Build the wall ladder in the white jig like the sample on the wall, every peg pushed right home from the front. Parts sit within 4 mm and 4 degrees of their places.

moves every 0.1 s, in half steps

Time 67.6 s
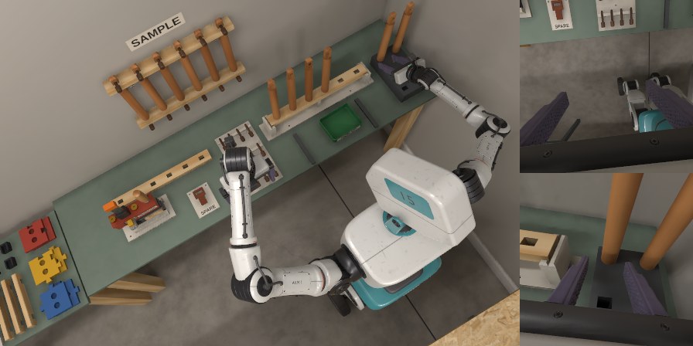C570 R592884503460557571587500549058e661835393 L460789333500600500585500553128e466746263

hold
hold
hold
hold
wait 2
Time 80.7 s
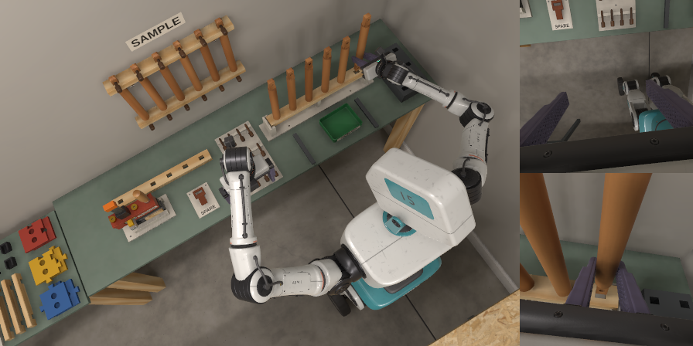C570 R558859494460557571587500549031e647827404 L460789333500600500585500553128e466746263

hold
hold
R501508498
R503516497500498500500
R501520498
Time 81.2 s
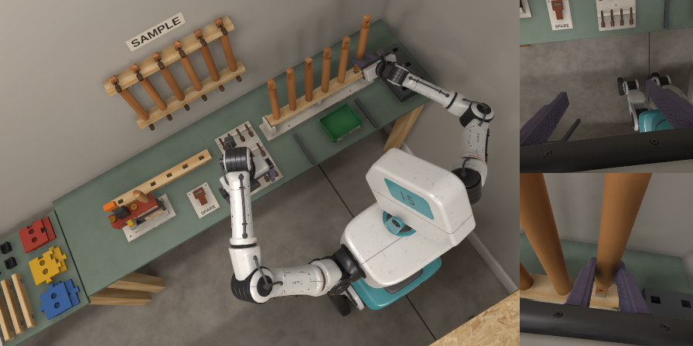C570 R558860494459557571587500550031e648827404 L460789333500600500585500553128e466746263

R501522498
R498526499
R500532500
R501540498
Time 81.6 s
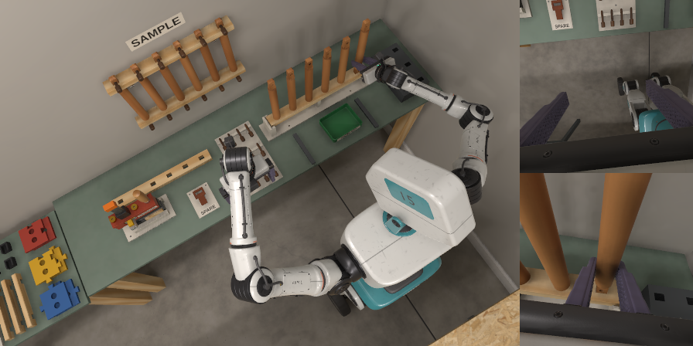C570 R558866494459557571587500550031e648830403 L460789333500600500585500553128e466746263

R501544498
R501540498
R501528498
R501514498
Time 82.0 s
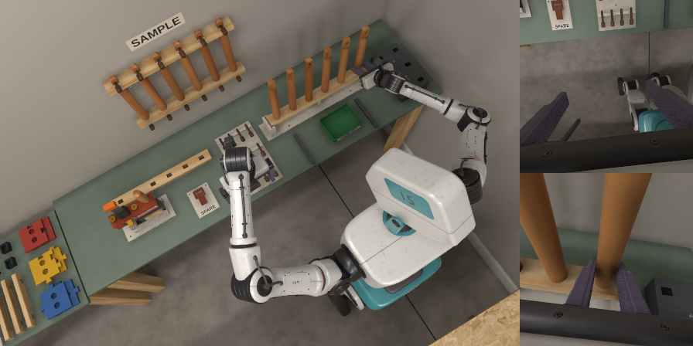C570 R558875494459557571587500550031e647833402 L460789333500600500585500553128e466746263

hold
hold
R498502499499500502515
hold
hold
